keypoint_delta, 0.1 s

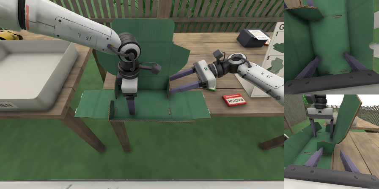R 133 422 378, -90 44 -3, 0 9 100, 72. L -39 447 307, 0 100 2, -1 2 -100, 104. Base. Head 0 53. Camera 1262, 0 80 61, 100 0 0

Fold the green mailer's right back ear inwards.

R474500498500501522499497481 L499514494501505505500496514 B500500500
